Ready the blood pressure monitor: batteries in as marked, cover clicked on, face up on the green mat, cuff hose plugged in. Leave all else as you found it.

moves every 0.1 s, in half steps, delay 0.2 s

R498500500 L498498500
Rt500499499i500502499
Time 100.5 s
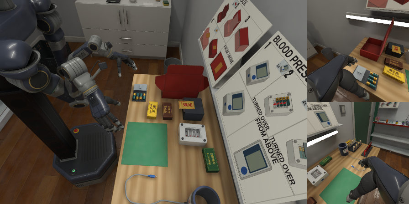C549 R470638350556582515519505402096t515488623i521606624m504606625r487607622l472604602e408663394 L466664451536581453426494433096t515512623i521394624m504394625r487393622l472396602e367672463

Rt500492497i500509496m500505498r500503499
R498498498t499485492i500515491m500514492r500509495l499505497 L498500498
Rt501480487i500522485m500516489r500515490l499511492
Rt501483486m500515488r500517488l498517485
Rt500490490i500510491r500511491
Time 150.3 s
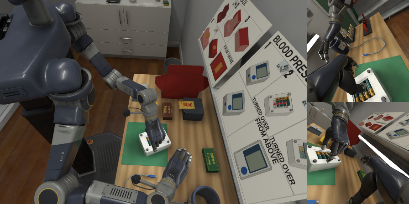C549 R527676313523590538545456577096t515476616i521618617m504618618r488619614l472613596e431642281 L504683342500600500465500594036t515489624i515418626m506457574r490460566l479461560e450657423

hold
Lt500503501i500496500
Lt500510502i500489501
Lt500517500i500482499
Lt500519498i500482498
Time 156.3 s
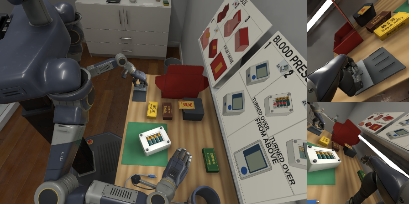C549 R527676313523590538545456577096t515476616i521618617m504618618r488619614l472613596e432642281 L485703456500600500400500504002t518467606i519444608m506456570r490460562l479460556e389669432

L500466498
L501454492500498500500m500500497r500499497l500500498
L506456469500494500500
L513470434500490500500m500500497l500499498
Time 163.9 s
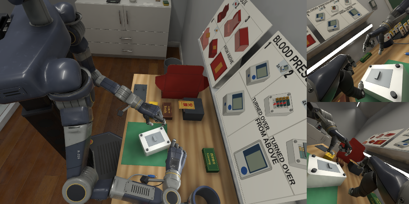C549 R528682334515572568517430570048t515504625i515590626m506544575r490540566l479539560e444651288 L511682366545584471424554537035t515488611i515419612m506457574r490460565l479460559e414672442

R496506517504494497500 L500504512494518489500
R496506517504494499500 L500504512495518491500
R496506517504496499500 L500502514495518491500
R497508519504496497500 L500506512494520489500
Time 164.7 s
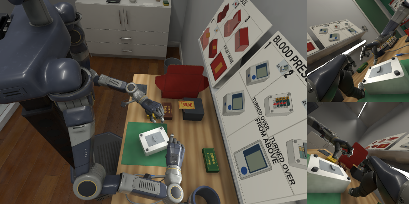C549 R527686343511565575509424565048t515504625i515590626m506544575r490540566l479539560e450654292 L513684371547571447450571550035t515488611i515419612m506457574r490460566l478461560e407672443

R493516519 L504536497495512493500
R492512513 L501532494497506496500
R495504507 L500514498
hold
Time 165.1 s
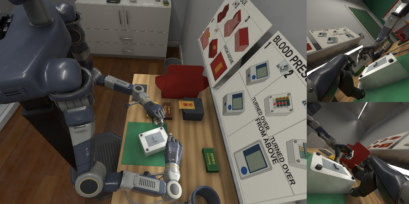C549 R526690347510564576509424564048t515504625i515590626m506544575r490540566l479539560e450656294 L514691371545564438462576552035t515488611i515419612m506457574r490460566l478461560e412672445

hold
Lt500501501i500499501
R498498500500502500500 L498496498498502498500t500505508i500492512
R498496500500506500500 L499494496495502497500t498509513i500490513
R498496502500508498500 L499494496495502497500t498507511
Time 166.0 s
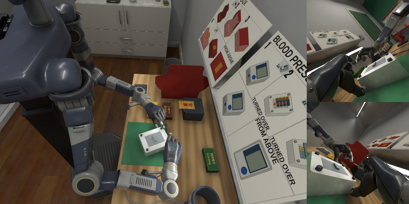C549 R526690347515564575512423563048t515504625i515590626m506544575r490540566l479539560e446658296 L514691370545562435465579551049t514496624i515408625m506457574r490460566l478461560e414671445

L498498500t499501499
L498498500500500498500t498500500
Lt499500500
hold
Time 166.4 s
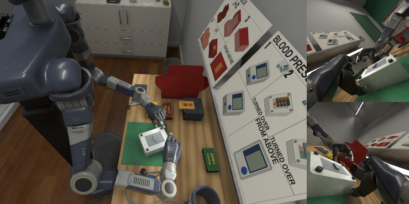C549 R526690347517564575513423563048t515504625i515590626m506544575r490540566l479539560e445658297 L514690369545560434466580549050t516498624i515409625m506457574r490460566l478461560e415671445

R496498503 L498498500
R495498507502502500500 L501498494
R494498511502504500500 L504496485500502502500
R492500513 L506496483
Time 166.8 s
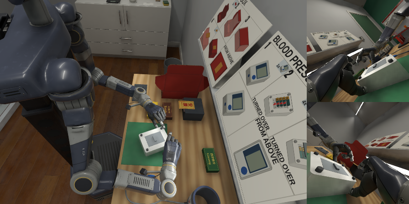C549 R526690348517564575513423563048t515504625i515590626m506544575r490540566l479539560e445658297 L515690369545560434466580549050t515498624i515409625m506457574r490460566l478461560e415671445

R492498513 L506496487
R498490512 L505490493
R506482511e507494491 L508484499500500498500t500495501
R512472512500498502500 L513470504500498498500
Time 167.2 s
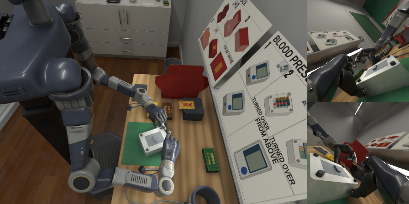C549 R525690350518564575515423562051t513501624i515590626m506544575r490540566l479539560e442660298 L516689366544561434466579550054t515502624i515409625m506457574r490460566l478461560e418671446

R516460514t504506501 L515460508t501492501
R518450516502498500500t505507501 L518452510498498498500t501491501
R521448517502496498500t505508501 L520446509498496498500t502490501e523492517
R521446517502496500500t505509501 L520444509t502489501
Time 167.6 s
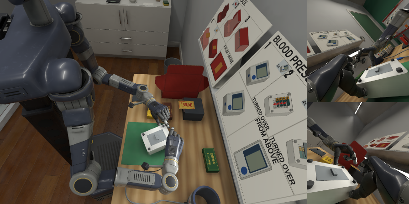C549 R529683351517565574515424563053t513498624i515590626m506544575r490540566l479539560e445658296 L520683367545561435465579550055t514503624i515409625m506457574r490460566l478461560e420670447

R519446518502496500500t505510501 L518446510500498500500t503489501
R516452516502496500500t506510501 L513450506498496500500t503488501
R508460513502496500500t506511501 L507458505498496498500
R482472503502496500500t506511501 L481470493t503488501
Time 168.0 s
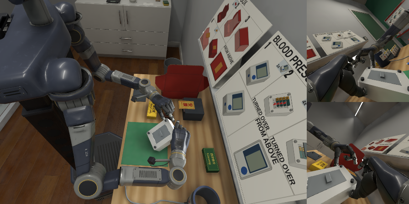C549 R534672354515565575512424563052t513499624i515590626m506544575r490540566l479539560e450655293 L525672370547561436464579550054t514501624i515409625m506457574r490460566l478461560e425669451

R456482490t506512500 L455482480498498498500t503487501
R441490484502498502500 L439490472498496498500t504487501
R437496483502496502500t507510500 L437496469t505488501
R439498485 L439498468498498500500t506489501
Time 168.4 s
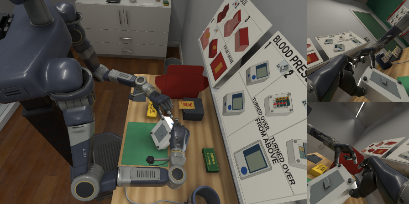C549 R529667352514565575511424564048t513503624i515590626m506544575r490540566l479539560e449653291 L520667368549561437463579549051t512498624i515409625m506457574r490460566l478461560e422669451

R443500486502494502500e456502502 L441500468498498500500t507490501
R443502486t509507501e458500502 L441502468
R441502486e454502507 L441502468496498501500t508490501
R439506485502494502500 L441506468
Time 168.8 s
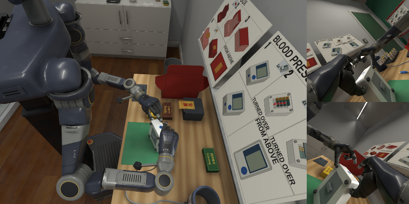C549 R517667346512565575510424564048t514504624i515590626m506544575r490540566l479539560e438654291 L507667363550561439462579548050t513497624i515409625m506457574r490460566l478461560e409672444

R441514484t509507502 L441514466498498498500t508491501
R446522488502494502500 L445522468t508492501
R448528489 L449528469498498500500
R452534491504496501500 L453532470496498501500e450484475
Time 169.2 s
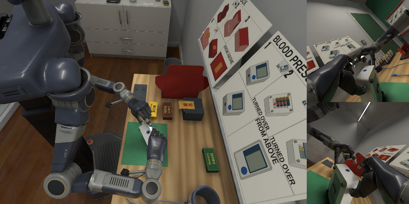C549 R505669341511565575508424565048t515503624i515590626m506544575r490540566l479539560e428654293 L495669357552561440461579547048t515496624i515409625m506457574r490460566l478461560e394671436

R458540492504496501500t507510501 L460536473496498499500t505492501
R474548500504494501500 L475544481498496498500
R489554508502494502500t508512501 L490552489t502490501
R495552511502494502500t507513501e514506502 L499548494496498499500
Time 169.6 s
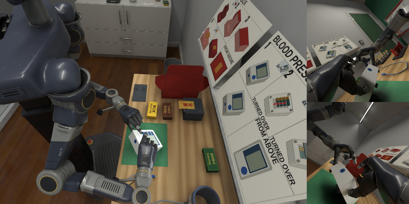C549 R496676336509565575507424565051t516500625i515590626m506544575r490540566l479539560e421654296 L485676352552561441460579546051t519499625i515409625m506457574r490460566l478461560e382667431

R495544509t508513500 L499540496496498499500t500489501
R495530509t508514500 L499528496498498498500t500488500
R495520507 L498518498t500487500
R500508500502498502500t509514500 L495508505t500486500
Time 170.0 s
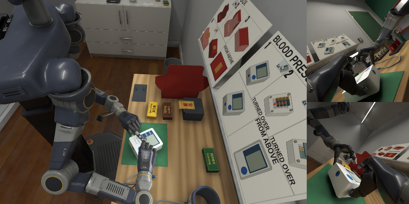C549 R496687337507565576505424565050t514501624i515590626m506544575r490540566l479539560e423656296 L484687352553561442459579545053t517501625i515409625m506457574r490460566l478461560e380666428

R507500493 L492498513t501487501
R510492484 L487490520t501489501
R511486480t503506500 L485486524
R508490487t498498500 L488490516t500501500
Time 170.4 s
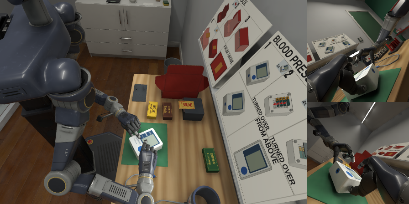C549 R497689335506564576505424564041t521511624i515590626m506544575r490540566l479539560e426656295 L483688354554561442459579545044t516492625i515409625m506457574r490460566l478461560e378665426

R501496496t494491500 L495496507t498508499
Rt494490500 Lt498510499
Rt495493500
hold
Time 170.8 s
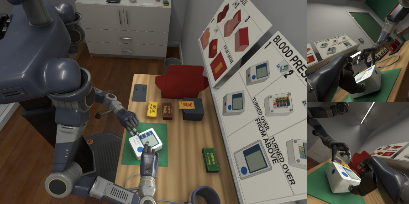C549 R498687332506564576505423564043t519509625i515590626m506544575r490540566l479539560e428655294 L481687356554560441459580545044t516492625i515409625m506457574r490460566l478461560e375663426

Rt499498500
Lt500501500i500499500
Lt500504501i502496501m499499512r500501505l501500501
Lt500509500i504494501m498489532r499499524l502503512
Lt500512499i505489499m498460546r497474550l499490537
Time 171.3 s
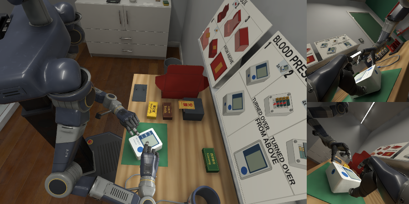C549 R498687332506564577505423564048t515503624i515590626m506544575r490540566l479539560e428655294 L481687356554560441459580545050t515498624i515408625m506457575r490460566l478461560e375663426

Lt500511498i504492499m498441536r497444549l493459546
Li502493499m500450517r499441528l492435528
Lm500477502l492447505
Lm500491500r500483498l499474494
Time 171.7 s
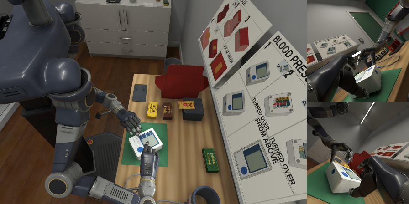C549 R498687332506564577505423564048t515503624i515590626m506544575r490540566l479539560e428655294 L481687356554560441459580545093t515511623i520396625m504410625r487422622l475438607e375663426

Lr500491498l501491496
Rt500501499i500499498 L498498500t500492502i500503501m500504500r500500499l502502501
R501500492491504493500t501506494i500491486 L498488500t500483502i500512501m500511500r500511500l501510505
R503502481478510485500t501511485i501489482 L498474500t500484501m500511499
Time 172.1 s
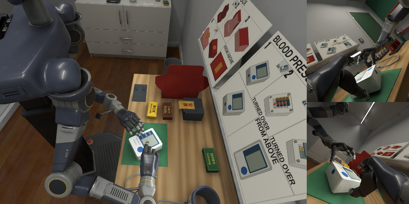C549 R498687332506564577505423564048t515503624i515590626m506544575r490540566l479539560e428655294 L481686356554560441459580545096t515512623i521396625m504394626r488395622l472398603e375663426

R504504471469514478500t500510484i501491486 L498464502t500489500i501509499m500511500r500511500l500510504
R503506467462518473500t500510488i501491494 L498462502t500491499i501508499m500512500r500511500l500510502
R505510465458520472500t501511495i501490499e449488511 L508476499502502502500t500495500i500510500m500512500r500511500l500507501
R507516467455518470500t501510498i501495499e450490517 L517492493505506503500t500495500i500505500m500505500r500504500l500504500
